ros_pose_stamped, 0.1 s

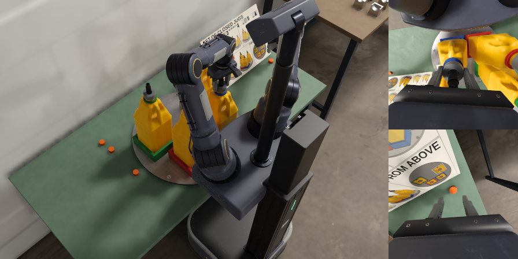R 419 -666 83, 0 0 -100, -39 -92 0, 46. L 274 -81 367, 0 0 -100, 22 98 0, 49. Base. Camera -451 778 1620, 42 -41 -81, -70 -71 0
right_pose: {position: {x: 0.4188, y: -0.6661, z: 0.0832}, orientation: {x: -0.980, y: 0.197, z: 0.000, w: 0.002}}
right_gripper: {position: 0.0458}
left_pose: {position: {x: 0.2744, y: -0.0807, z: 0.3666}, orientation: {x: 0.110, y: 0.994, z: 0.001, w: 0.000}}
left_gripper: {position: 0.0489}
base: {forward: 0.0000, left: 0.0000, turn_left: 0.000}

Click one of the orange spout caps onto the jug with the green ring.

right_pose: {position: {x: 0.4187, y: -0.6660, z: 0.0831}, orientation: {x: -0.980, y: 0.197, z: 0.000, w: 0.002}}
left_pose: {position: {x: 0.2744, y: -0.0803, z: 0.3651}, orientation: {x: 0.355, y: 0.935, z: 0.001, w: 0.000}}
left_gripper: {position: 0.0391}
